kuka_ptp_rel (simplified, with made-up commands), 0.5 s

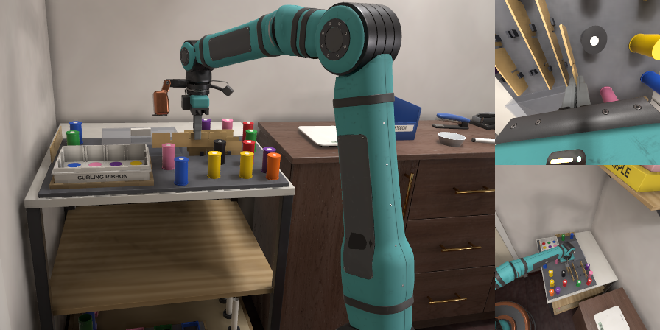R joints -8 10 95 0 74 -68, 751 92 86, 0 0 -100, -97 26 0, 2. Camera -419 592 481, 81 -47 -35, -48 -88 6

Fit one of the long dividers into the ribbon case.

PTP_REL {A1 -7.81, A2 1.32, A3 -5.34, A4 1.49, A5 3.23, A6 7.55}
GRIP(0.0)
